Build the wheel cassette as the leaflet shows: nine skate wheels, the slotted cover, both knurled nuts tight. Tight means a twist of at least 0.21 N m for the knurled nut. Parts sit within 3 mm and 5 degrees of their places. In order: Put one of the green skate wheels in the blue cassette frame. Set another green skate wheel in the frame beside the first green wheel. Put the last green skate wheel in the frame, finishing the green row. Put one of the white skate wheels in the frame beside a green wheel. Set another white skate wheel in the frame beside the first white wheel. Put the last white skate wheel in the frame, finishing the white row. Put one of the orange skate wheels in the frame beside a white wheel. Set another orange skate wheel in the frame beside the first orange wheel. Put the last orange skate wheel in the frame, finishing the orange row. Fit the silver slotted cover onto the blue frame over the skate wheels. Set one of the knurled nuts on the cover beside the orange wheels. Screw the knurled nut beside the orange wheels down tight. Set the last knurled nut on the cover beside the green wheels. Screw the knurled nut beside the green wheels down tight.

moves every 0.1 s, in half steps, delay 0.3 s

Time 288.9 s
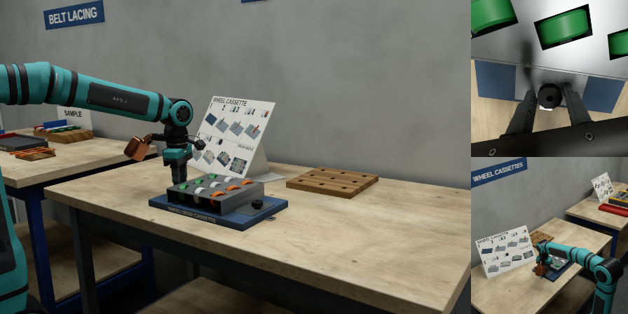C513 R453596568500600501481501402038

hold
R498498499500496500500
hold
hold
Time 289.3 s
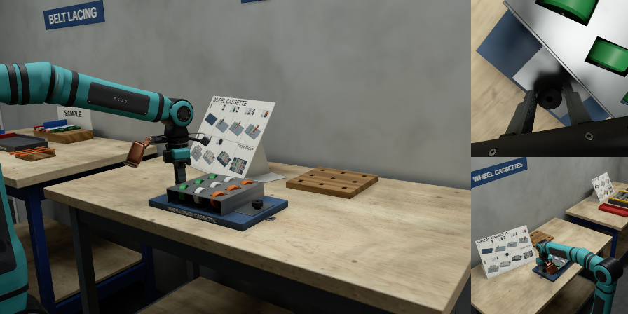C513 R453596568500600500538500407038

hold
R498498499500500500489
hold
hold
hold
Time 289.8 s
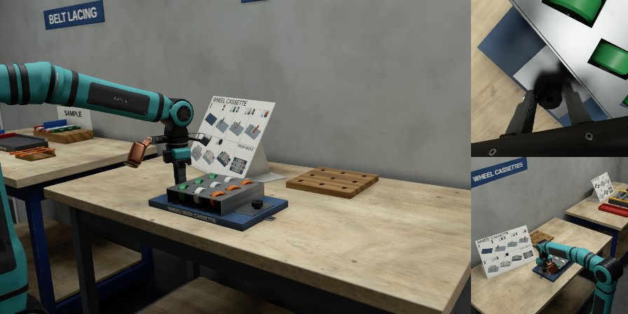C513 R453596568500600500540500408038

R498498499500522500496
R498498499500564500500
R498498499500606500500
R498498499500630500500
R498498500500638500500
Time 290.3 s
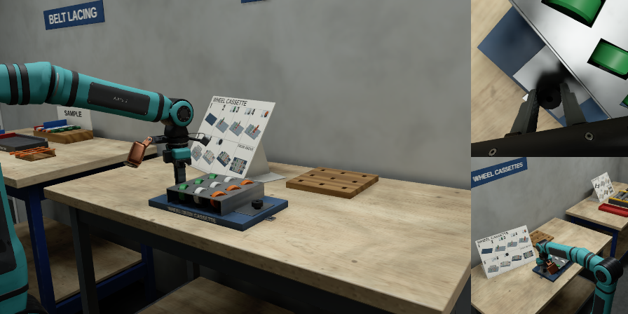C513 R453596568500600500538500407030

R498498498500638500500
R497498499500638500500
R499498498500638500500
R499498498500638500500
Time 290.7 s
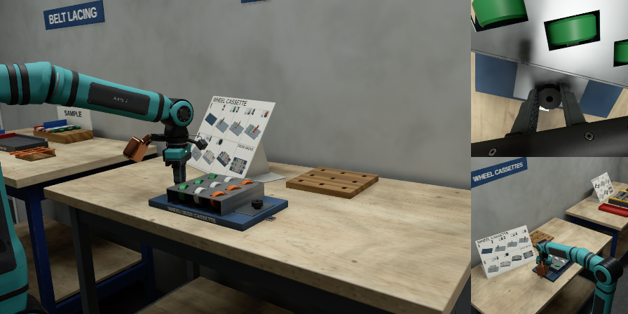C513 R453596568500600500470500405029

R498498499501638498500
R498498499501638498500
R498498500500638498500
R498498500500640500500
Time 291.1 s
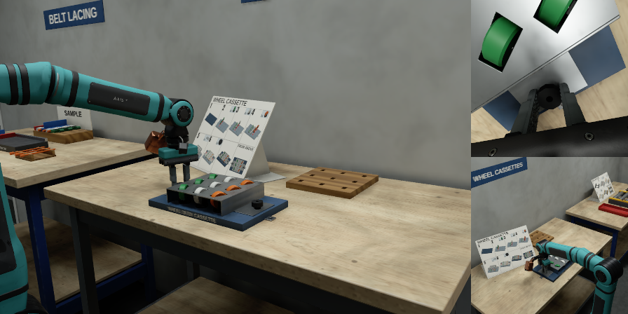C513 R453596568499600500410499457029

R498498498500640500500
R499498498500638500500
R499498498499638498500
R499498499499638499500
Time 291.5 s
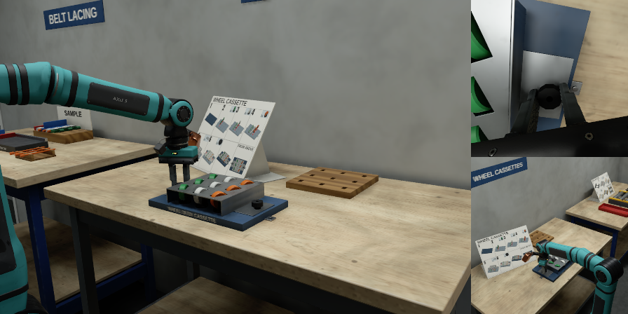C513 R453596568500600500407500538029

R498498499498638499500
R498498499500638500500
R498498500500638500500
R498498498498640500500
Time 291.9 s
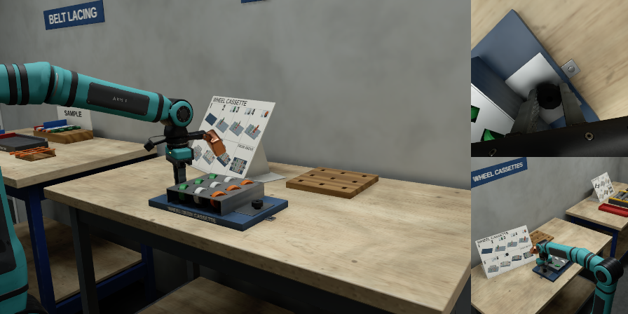C513 R453596568500600500465500594029

R499498498498638501500
R499498498498638501500
R499498498500638500500
R498498499500640500500
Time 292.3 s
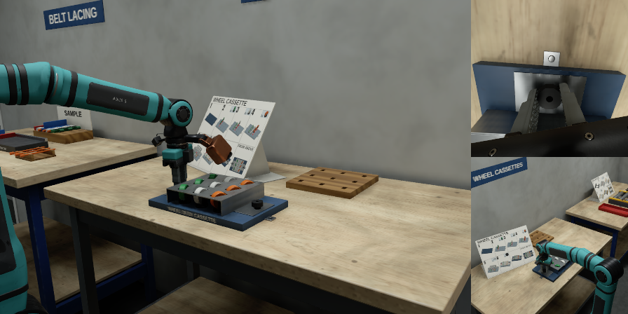C513 R453596568500600500545500589029

R498498499499638502500
R498498499499632502500
R498498498500616502500
R498498498500588500500
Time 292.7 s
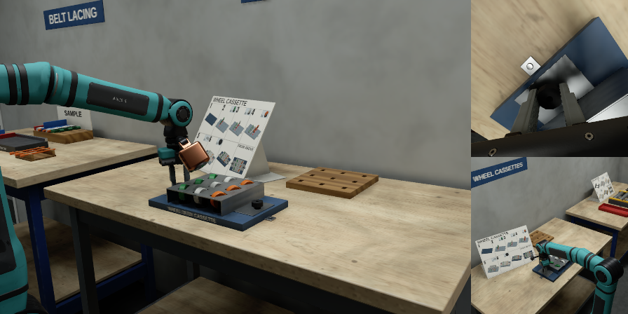C513 R453596568501600500596499527029

R497498499501552502500
R497498499501522502510
R499498498501506502509
R499498498500500500500
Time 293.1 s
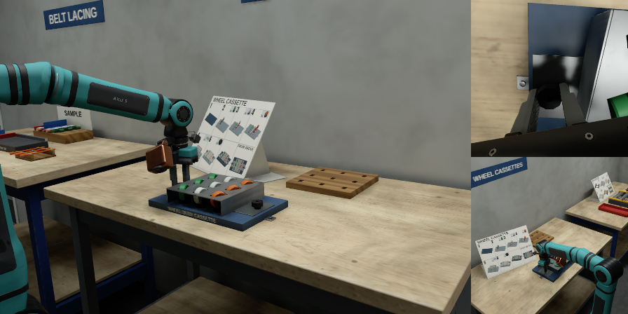C513 R453596568500600500590500457029

hold
R499498498500478500500
R499498498500436500500
R499498498500394500500
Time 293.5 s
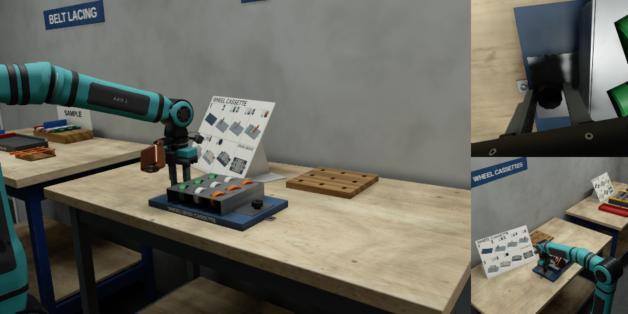C513 R453596568500600500586500448038

R498498501500370500500
R498498500500362500500
R498498500502360500500
R498498498502360498500
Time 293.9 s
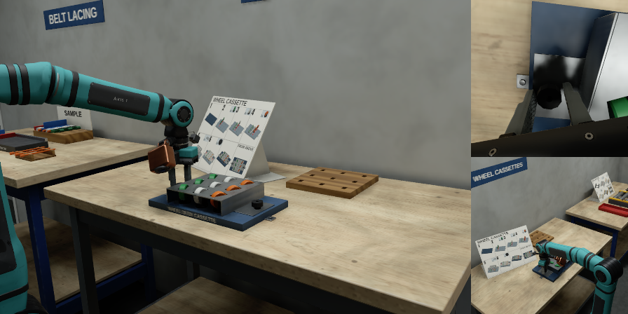C513 R453596568500600500597500476038

R499496497501362498500
R499496497501362498500
R499498499500362500500
R499498498500362500500
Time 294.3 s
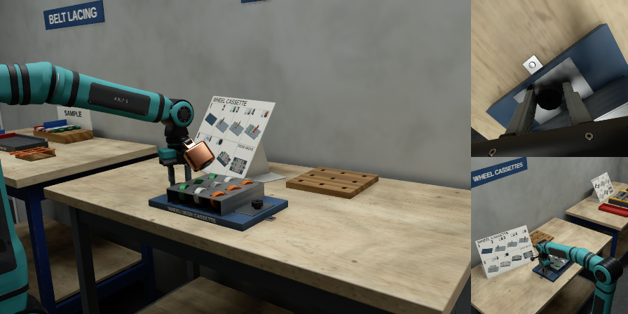C513 R453597568499600500583501555038

R497498499502362499500
R498498498502362500500
R498498498502362500500
R500498500500362500500
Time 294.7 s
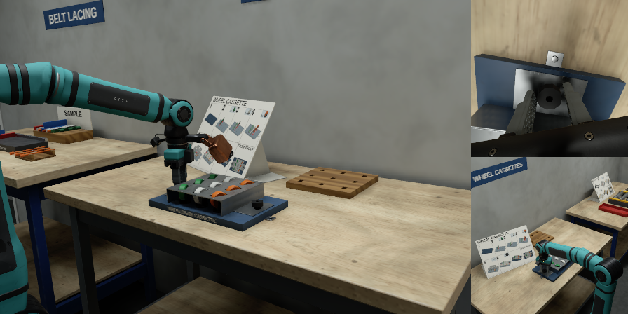C513 R453596568500600499516501599038

R500498500500362500500
R498498499500362500500
R499498498501362502500
R499498498501362502500
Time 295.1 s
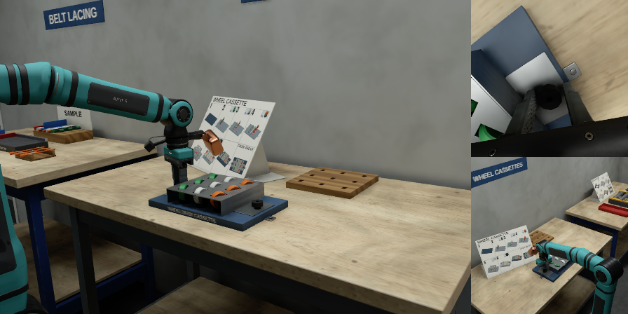C513 R453596568500600500438500579038

R499498498501362502500
R500498498500362500500
R498498498500362500500
R498498499500362500500
